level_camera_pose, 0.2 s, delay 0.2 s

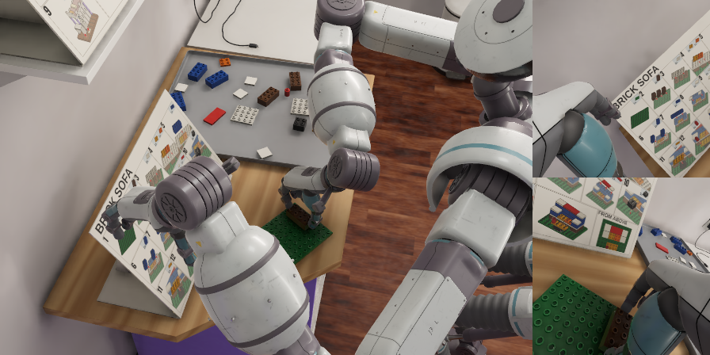R 87 1144 906, 0 100 -1, -69 1 72, 38, tips 22 17 153, 21 96 154, 9 55 79. L -189 880 630, 0 100 0, 87 0 -49, 119, tips 21 14 152, 30 -130 154, 6 -130 154. Base. Camera 1183, 0 75 66, 100 -1 0
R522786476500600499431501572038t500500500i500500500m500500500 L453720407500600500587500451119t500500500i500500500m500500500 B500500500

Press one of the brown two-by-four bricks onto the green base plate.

R522787477500600499431501572023t501509499i501491499
